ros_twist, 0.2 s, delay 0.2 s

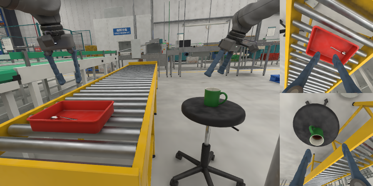R 537 -276 182, 35 17 -92, -37 93 3, 112. L 527 398 211, 21 -6 -97, 10 99 -4, 46. Camera -43 245 304, 93 -20 -30, -23 -97 -5

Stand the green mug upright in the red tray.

right_twist: {linear: {x: -0.007, y: -0.059, z: -0.057}, angular: {x: 0.06, y: -0.22, z: 0.16}}
right_gripper: {position: 0.112}
left_twist: {linear: {x: 0.021, y: 0.204, z: -0.108}, angular: {x: -0.04, y: -0.28, z: -0.25}}
left_gripper: {position: 0.046}
